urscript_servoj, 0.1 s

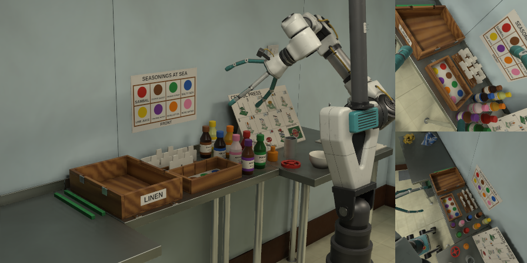R joints 142 -4 -67 105 -95 99 -11, 349 231 1214, 74 27 -62, 48 -85 21, 175, tips 0 -96 200, 83 48 200, -83 48 200. Torso joints 247. Base. Camera -896 1457 1555, 74 -62 -27, -64 -77 1
servoj([2.4767, -0.0715, -1.1721, 1.8409, -1.6515, 1.7333, -0.1984])
rq_move(0)
set_thumb([0.000, -0.096, 0.200])
set_index([0.083, 0.048, 0.200])
set_middle([-0.083, 0.048, 0.200])
set_torso([0.247])
set_base([0.000, 0.000, 0.0000])

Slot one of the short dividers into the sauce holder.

servoj([2.4795, -0.0772, -1.1726, 1.8348, -1.6518, 1.7338, -0.1998])
set_base([0.000, 0.005, 0.0002])
